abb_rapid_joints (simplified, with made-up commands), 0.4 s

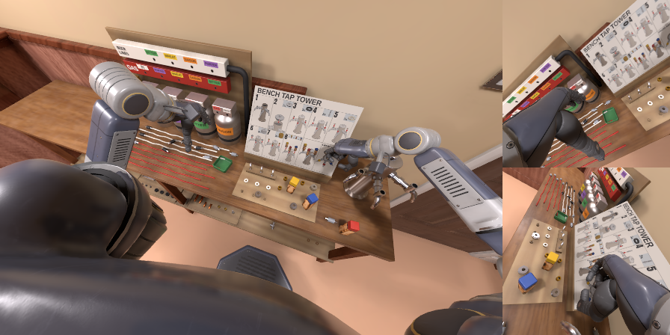R joints 51 71 -86 86 91 -61 -35, 518 -154 992, -1 -1 -100, 44 90 -1, 8, tips 17 31 105, 18 63 107, 6 43 72, -10 40 64, -21 40 58. L joints 74 58 -50 130 60 -108 27, 382 295 1131, 0 0 -100, -100 0 0, 96, tips 15 12 123, 21 -106 124, 4 -106 125, -13 -107 122, -28 -104 102. Torso joints 660. Base. Camera 99 23 1507, 50 18 -85, 33 -94 0
T_ROB_R: MoveAbsJ [51.2,71.4,-86.4,86.0,91.3,-61.0,-35.1], v10, fine, tool0;
T_ROB_R: g_MoveTo 7.6;
T_ROB_R: Set_thumb [17.4,30.8,105.2];
T_ROB_R: Set_index [17.8,63.3,106.8];
T_ROB_R: Set_middle [6.4,43.4,72.0];
T_ROB_R: Set_ring [-10.0,40.3,63.9];
T_ROB_R: Set_little [-21.4,39.6,57.9];
T_ROB_L: MoveAbsJ [74.3,57.8,-50.0,129.7,60.0,-108.0,26.6], v10, fine, tool0;
T_ROB_L: g_MoveTo 96.0;
T_ROB_L: Set_thumb [15.0,12.0,123.1];
T_ROB_L: Set_index [21.1,-105.7,124.2];
T_ROB_L: Set_middle [4.0,-106.2,125.3];
T_ROB_L: Set_ring [-12.5,-106.9,121.5];
T_ROB_L: Set_little [-28.1,-104.4,102.2];
Set_torso [660.2];
Set_base [0.0,0.0,0.0];

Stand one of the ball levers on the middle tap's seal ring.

T_ROB_R: MoveAbsJ [38.1,66.8,-93.9,91.8,59.2,-50.5,12.5], v300, fine, tool0;
T_ROB_R: g_MoveTo 9.0;
T_ROB_R: Set_thumb [17.4,29.8,106.2];
T_ROB_R: Set_index [17.8,64.4,107.7];
T_ROB_R: Set_middle [6.4,43.4,74.0];
T_ROB_R: Set_ring [-10.0,40.3,65.9];
T_ROB_R: Set_little [-21.4,39.6,58.9];
T_ROB_L: MoveAbsJ [74.2,58.0,-49.8,129.6,60.2,-108.1,26.7], v10, fine, tool0;
Set_torso [659.2];
Set_base [0.0,0.2,0.0];
